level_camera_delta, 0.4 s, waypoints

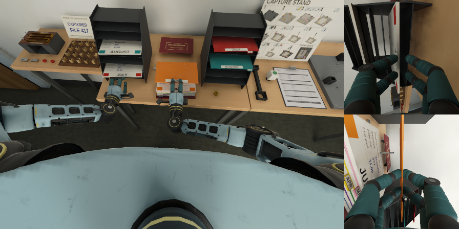R 22 493 386, 3 -2 100, 0 -100 -2, 0, tips 19 -5 131, 19 7 131, -19 6 131, -19 -6 130. L -275 536 422, 0 28 96, 0 96 -28, 12, tips 19 14 131, 19 -14 132, -19 -15 131, -19 14 131. Base. Head 4 67. Camera 615, 0 92 39, 100 0 0

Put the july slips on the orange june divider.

R500520499500499499500t500515493i500474484m500475485r500523486 L500500500500500500499t500500500i500501500m500501500r500499499 B500500500
